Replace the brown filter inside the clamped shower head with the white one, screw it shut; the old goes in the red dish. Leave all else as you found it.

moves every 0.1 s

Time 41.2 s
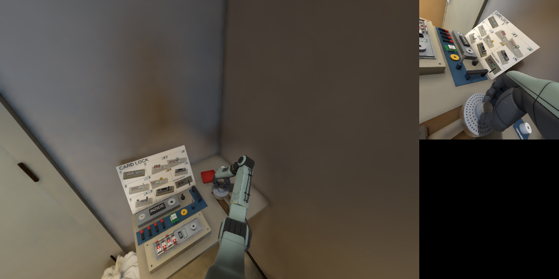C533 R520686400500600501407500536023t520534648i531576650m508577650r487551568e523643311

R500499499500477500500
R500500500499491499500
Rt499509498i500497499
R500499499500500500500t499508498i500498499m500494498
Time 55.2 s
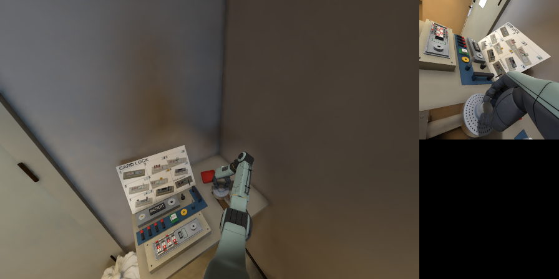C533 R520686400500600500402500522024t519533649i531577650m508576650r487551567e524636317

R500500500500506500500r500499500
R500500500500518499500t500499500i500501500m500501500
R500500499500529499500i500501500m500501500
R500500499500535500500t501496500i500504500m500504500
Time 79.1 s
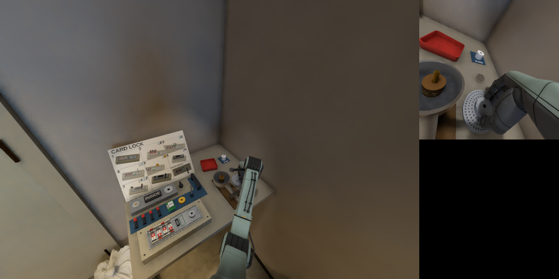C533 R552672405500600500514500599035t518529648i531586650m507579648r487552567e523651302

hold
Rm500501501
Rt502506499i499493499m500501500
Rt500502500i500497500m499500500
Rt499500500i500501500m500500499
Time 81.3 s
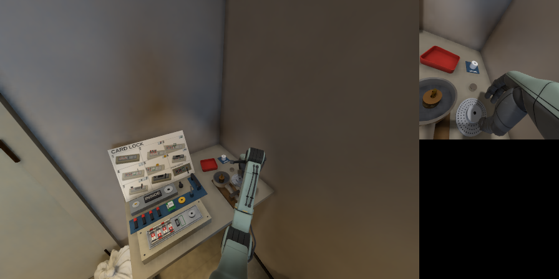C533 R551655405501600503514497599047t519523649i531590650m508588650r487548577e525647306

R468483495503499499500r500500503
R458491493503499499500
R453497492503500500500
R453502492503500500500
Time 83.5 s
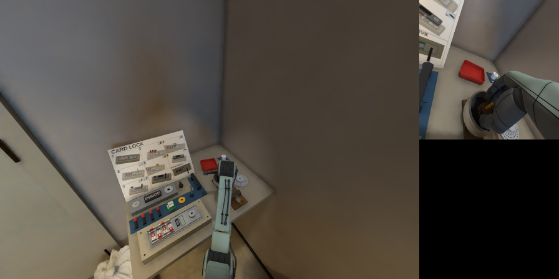C533 R520664400502599512512488598035t520530648i530585649m508585649r487548579e508660293

R499505500t500497500r500500501
Rt500498500
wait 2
Rt500501500m500499500
Rt500504500i500497500m500496500
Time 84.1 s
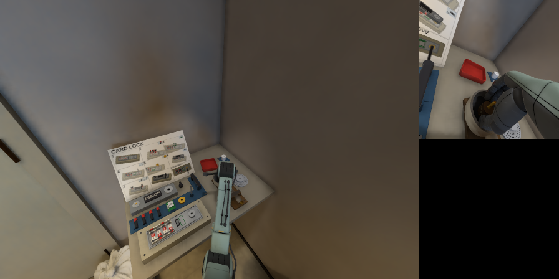C533 R519665400502599512512488598038t519528648i530585650m508584649r487548580e508660292

hold
Rt500504500i500496500m500496500
Rt500503500i500497500m500496500
Rt500503500i500497500m500496500
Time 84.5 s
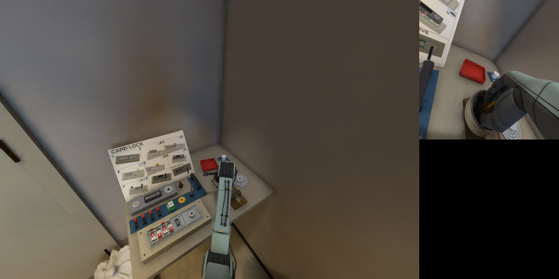C533 R519665400502599512512488598029t520532648i530581650m508580650r487548580e508660292

Rt500498500i500497500m500501500
Ri500496500
Rt500502500i500501500m500499500
Rt501508499i500501500m500496499r500500499
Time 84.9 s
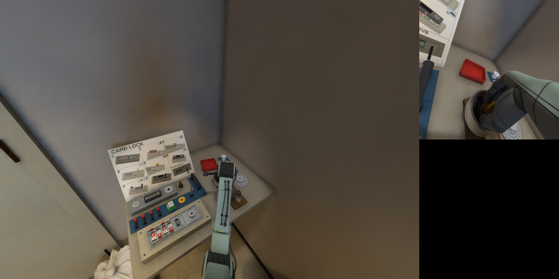C533 R519665400502599512512488598030t519530649i530578650m508580650r487548580e508660292

R500499500i500501500r500500496
R500492500t500505499i500498500
R500482500t500505499i500497499m499496499r500500496
R500476500500501501500t500506499r500500497
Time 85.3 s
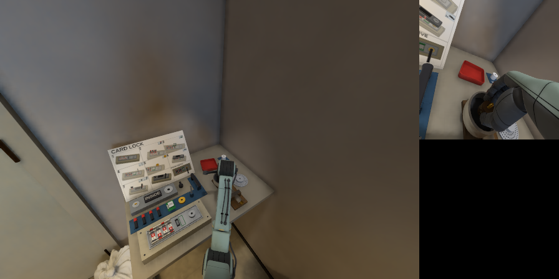C533 R519661400502599512512487598027t520533649i531580650m508579650r487548576e508659294

R500474500r500500497
R500473500500500500500t500507498i500497499m500496499r500500497
R499474503r500501497
R494481513500498500500t500508498r500501497
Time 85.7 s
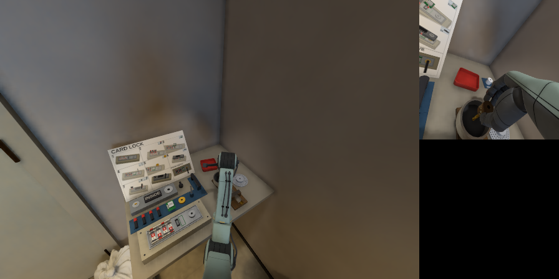C533 R519649400501599513513487598026t520533648i531579649m508578650r487549572e509655301

R487488524r500501497
R482495535500497500500i499497500m500496499
R479499542500497500500r500501498
R477500544500497500500t500509498i499496499m500495498r500502499
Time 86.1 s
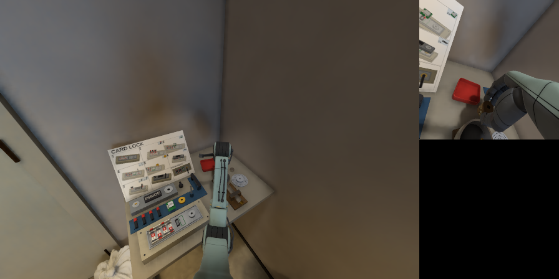C533 R512646415501599512509488599026t520533648i530579650m508578650r487550569e507647311

R477500544501497500500t500510498
R477503543501497500500i500495499r499501499
R479508540501497500500
R485517529502497500500
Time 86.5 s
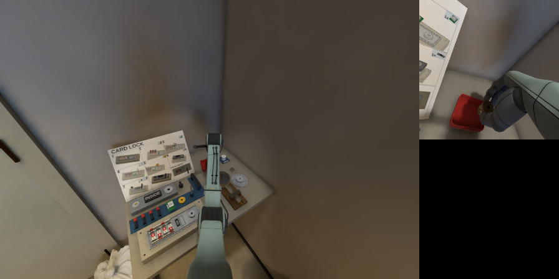C533 R502648433500599511504489599026t520534649i531579650m508578650r486552567e503636322

R492524516502497500500
R497525506
R499520501501499500500
R500513500
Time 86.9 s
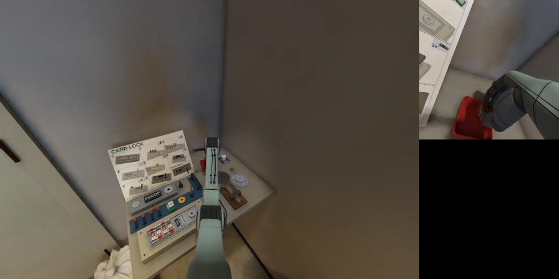C533 R500658438500599512501488599026t520534649i531578650m508578650r486551567e502636321

hold
hold
hold
R496509499
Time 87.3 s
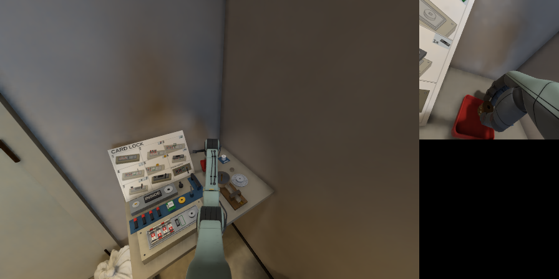C533 R500659438500599512501488599026t520534649i531578650m508578650r486551567e502637321

R493517498
R495521499
R499518500
R500515499
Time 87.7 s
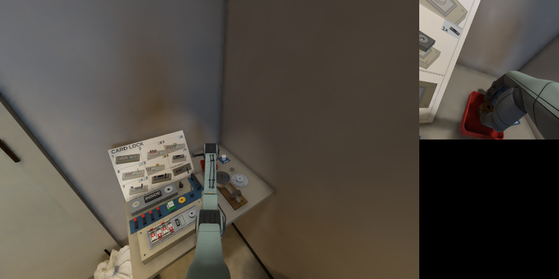C533 R498667438500599512501488599026t520534649i531578650m508578650r486551567e501640319

R500510500
R500505500
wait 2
Rt500505499i499498499m500498499
Rt500499500i500499500m500499500
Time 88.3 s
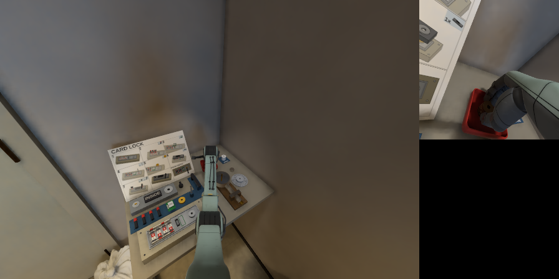C533 R498670438500599512501488599026t520534649i531579650m508578650r486551567e501640318

Ri500501500m500501500
Rt500499500
Ri500501500m500501500
Rt500499500i500502500m500502500
Rt500495500i500505500m500505500r500500501
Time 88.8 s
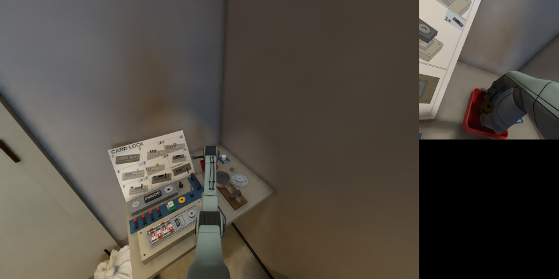C533 R498670438500599512501488599029t519532649i531580650m508580650r486551567e501640318

Ri500505500m500505500r500498506
Ri500503500r501497508
Rr501497508
R500496500r501499506
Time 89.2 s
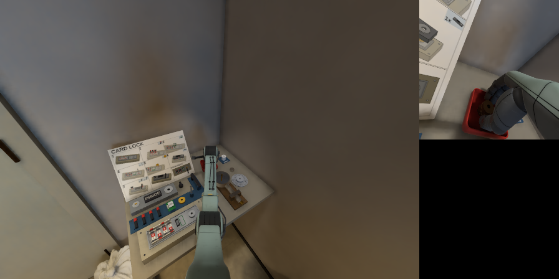C533 R498670438500599512501488599039t519527649i531585650m508585650r487548575e501640318

R500489500r500500504
R501481501500501500500r500500503
R504475502500502500500
R513476507500503500500r500500501
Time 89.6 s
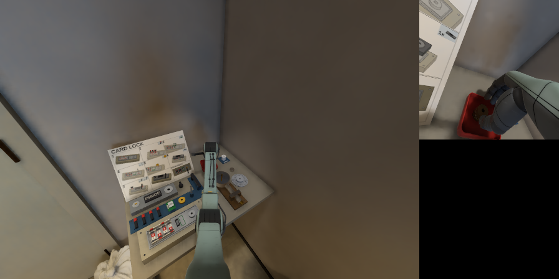C533 R499662438500599512502488599039t519527649i531585650m508585650r487548579e501638320

R526482515500503500500
R536490520500503500500
R542496524500504500500
R542501524500505500500
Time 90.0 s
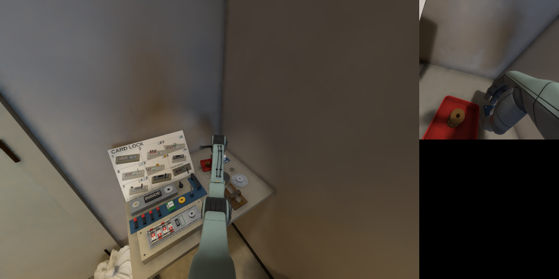C533 R513657446501599512507488599039t519527649i531585650m508585650r487548580e507628327

R540504522501504500500
R532508517501503500500
R519511510501503500500
R508511505
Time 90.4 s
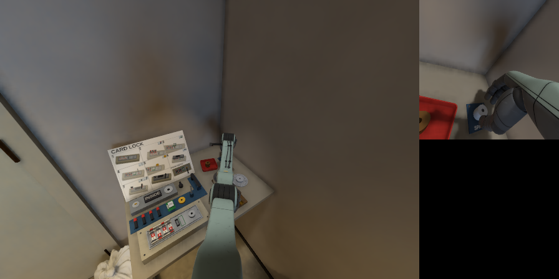C533 R527660454501599512513488598039t519527649i531585650m508585650r487548580e514618332

hold
hold
R500500500
hold
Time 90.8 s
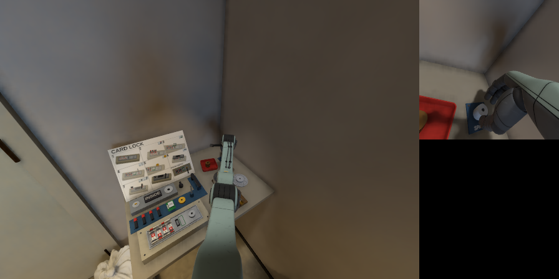C533 R528662454501599513513487598039t519527649i531585650m508585650r487548580e514617332

hold
hold
R500506502t500497500i500504500m500504500
R500511505
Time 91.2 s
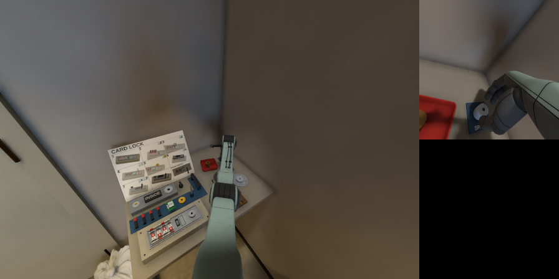C533 R528664455501599512513488598042t519526649i531587650m508587650r487548580e514617333

R500512504t500497500
R500511502
R500511500
R500508500500500499500
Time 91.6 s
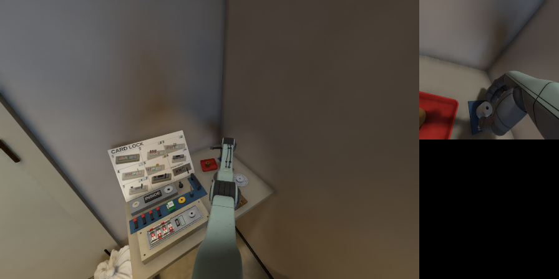C533 R528669456501599512513488598046t519524649i531589650m508589650r487548580e514615333

R500505500
hold
hold
Rt500502500i500498500m500498500
Rt500506500i500495500m500495500
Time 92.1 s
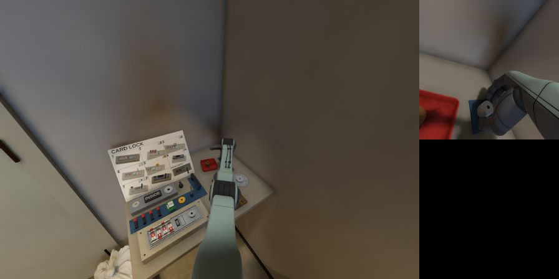C533 R528669456502599512513488598044t519525649i531588650m508588650r487548580e514615334

Rm500495500
Ri500495500m500495500
Rt500504500i500495500m500495500
Ri500495500m500495500
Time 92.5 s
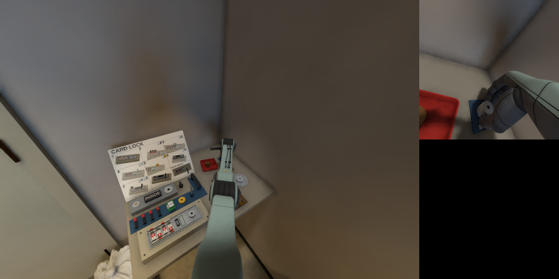C533 R528669456502599512513488598032t519531649i531581650m508581650r487548580e514615334

Rt500504500i500495500m500495500
Rt500504500i500495500m500495500
Rt500499500i500499500m500495500
Rt500504499i499499499m500499499
R500501500t501509498i499497499m500498498r500500497
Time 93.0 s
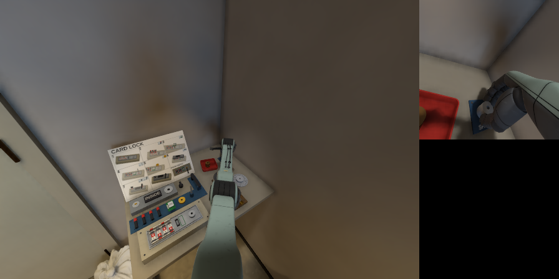C533 R528669456502599512513488598028t519531649i531578650m508577650r487548580e514615334

Rt501512497i499496499m500498498r500500496
R500499500t501508498
R500493500m500496499r500500496
R500484500
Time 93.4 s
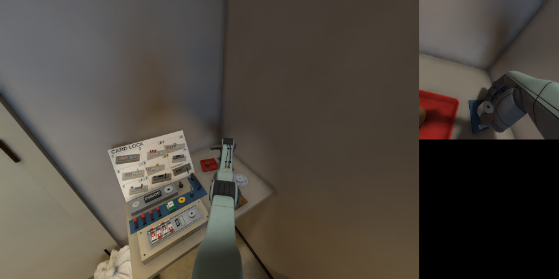C533 R528668456502599512513488598026t520533648i531578650m508578649r487548575e514615333

R500472500t500508499r500500497
R500464498i500495499r500501497
R499463494t500509498r500501497
R498467488t501510498r500501497
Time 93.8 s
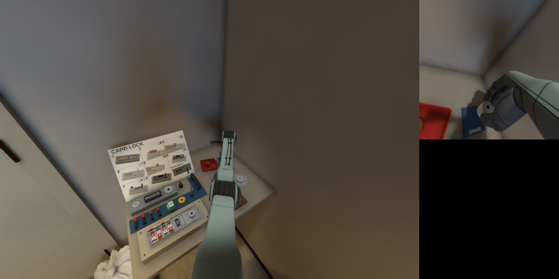C533 R528654455502599513513487598026t519533649i531578650m508577650r487549571e514615333

R497477480t501511497i499494498m499495498r500501497
R496486473
R496492469t501512497m500494498r500501498
R495495465r500502499
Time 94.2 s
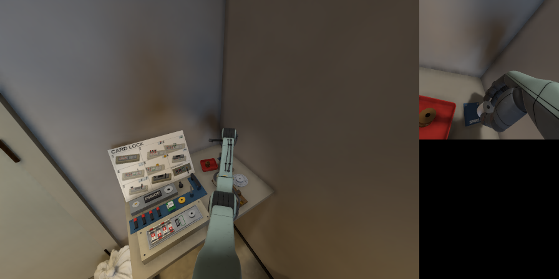C533 R526646444502599513513487598025t519533648i531578650m508577649r487550568e513626327

R494498460
R493499456
R493500454
R493501453
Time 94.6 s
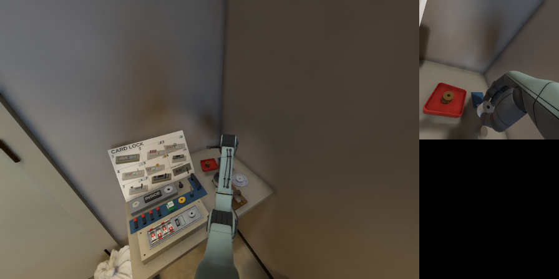C533 R523645425502599514513486598025t519533649i531578649m508577649r487552568e511641317

R493502453
R494502454
R494503457
R495507469
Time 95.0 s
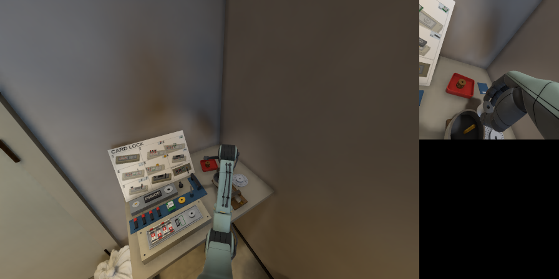C533 R520645405502599514513486598025t519533649i531578649m508577649r487552568e510652305

R497510482
R499508493
R500504498
hold
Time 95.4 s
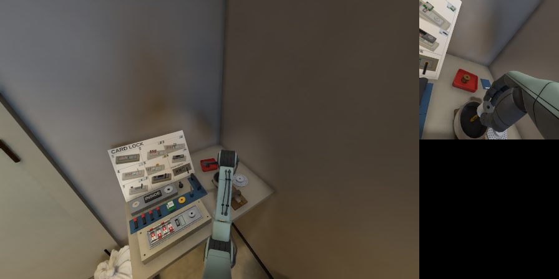C533 R520648400502599513513487598025t519533649i531578649m508577649r487552568e509655301

hold
hold
R500501500
R501503500
R501505500
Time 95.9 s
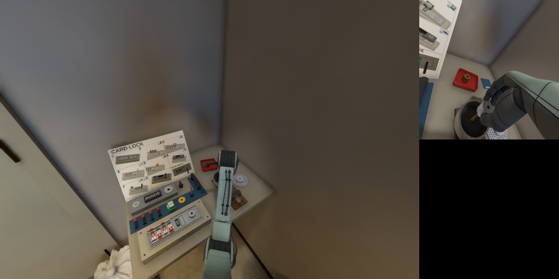C533 R520649400502599512513488598025t519533649i531578649m508577649r487552568e509655301

R500505500
R500503500
R500502500
R500503500
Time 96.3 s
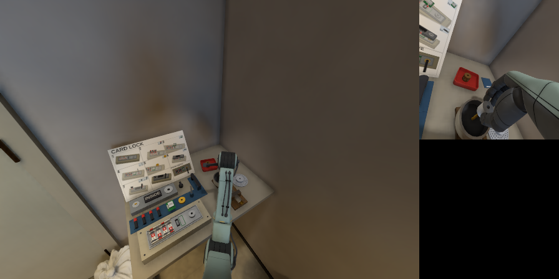C533 R520651400502599512513488598025t519533649i531578649m508577649r487552568e509656300

R500505500
R500505500
R500505500
R500506500
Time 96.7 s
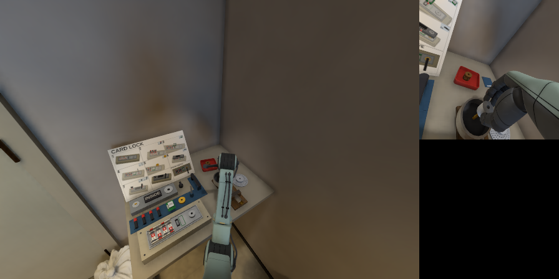C533 R520653400502599512513488598025t519533649i531578649m508577649r487552568e509656299

R500506500
R500505500
R500505500
R500505500
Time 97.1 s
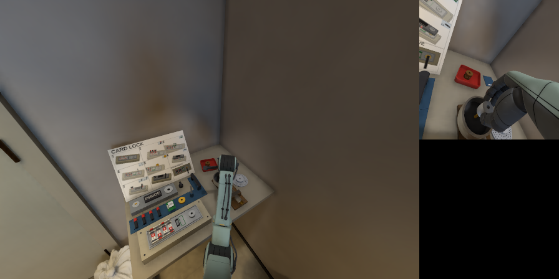C533 R520655400502599512513488598025t519533649i531578649m508577649r487552568e509657297

R500505500
R500505500
R500505500
R500505500
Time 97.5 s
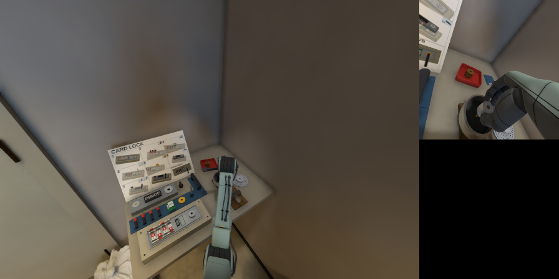C533 R520658400502599512513488598025t519533649i531578649m508577649r487552568e508658296

R500506500
R500506500
R500506500
R500505500
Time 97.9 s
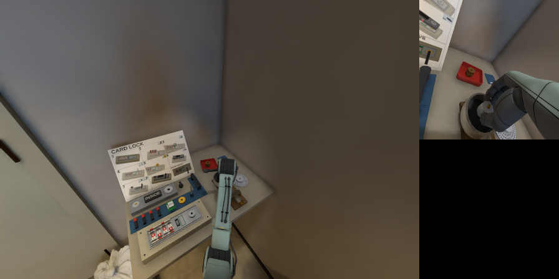C533 R520660400502599512513488598025t519533649i531578649m508577649r487552568e508659295

R500505500
R500505500
R500505500
R500505500
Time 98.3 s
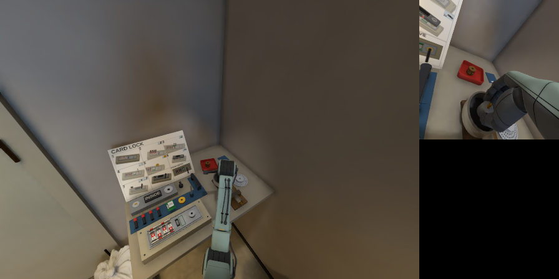C533 R520663400502599512513488598025t519533649i531578649m508577649r487552568e508660294

R500506500
R500506500
R500505500
R500503500
